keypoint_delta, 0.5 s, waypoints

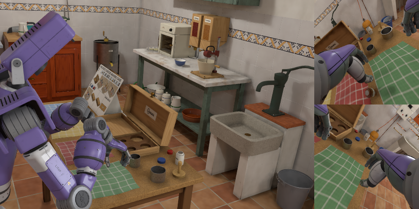R -123 740 1205, -3 100 -1, 87 3 49, 48, tips 15 16 124, 21 78 125, 4 78 125, -12 79 122. L -212 738 1362, -2 100 -2, -87 -3 -49, 48, tips 14 -15 124, 21 -78 126, 4 -78 125, -12 -79 122. Base. Camera 877, 3 35 93, 100 -8 0

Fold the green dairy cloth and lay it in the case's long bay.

R485592494505502504507499501t500500500i500500500m500500500r500500500 L490593496501502503510499505t500500500i500500500m500500500r500500500
